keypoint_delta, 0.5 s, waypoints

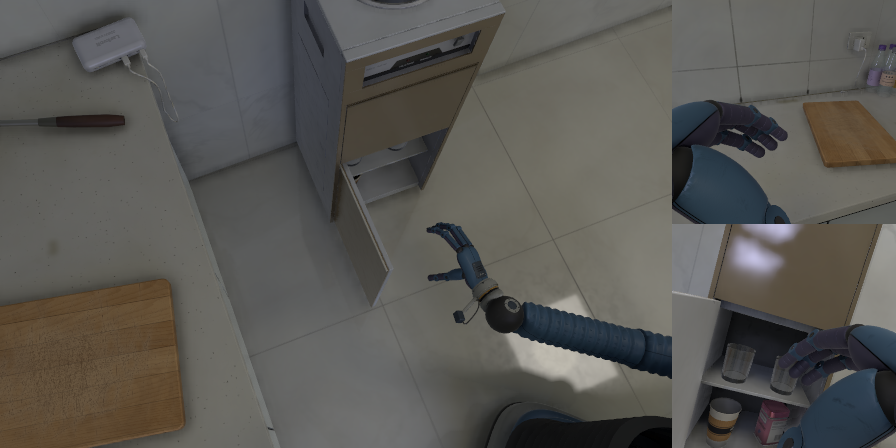R 307 1477 443, -60 67 43, -4 -56 83, 111, tips 15 -22 141, 23 105 142, 6 105 142, -11 105 138. L 89 791 -60, -37 70 61, 90 11 42, 116, tips 15 27 139, 23 -111 142, 6 -111 142, -11 -112 137. Camera 1854, 4 94 33, 100 -4 0

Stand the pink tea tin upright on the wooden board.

R529610583401397515516456522t500500500i500500500m500500500r500500500 L500500500
